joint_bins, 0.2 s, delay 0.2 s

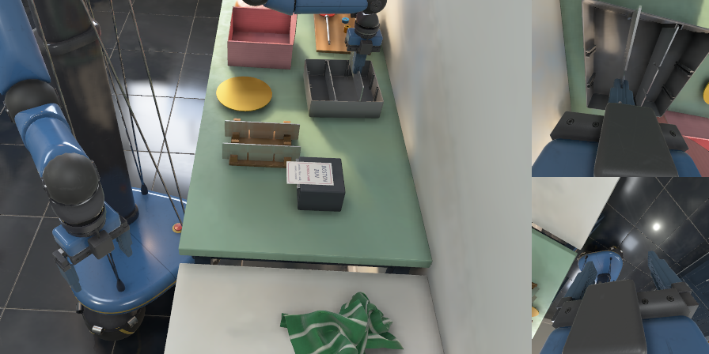R joints 15 26 86 0 -112 -15, 562 -343 209, 0 0 -100, 0 -100 0, 94. L joints 49 30 60 -1 -91 -93, 425 618 106, -2 0 -100, -69 -72 1, 2. Torso joints 845. Base. Camera 1092 -522 980, -45 51 -73, 72 70 5

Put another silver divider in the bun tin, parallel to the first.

128 128 128 128 128 128 255 128 128 127 128 129 128 0 128 128 128 128
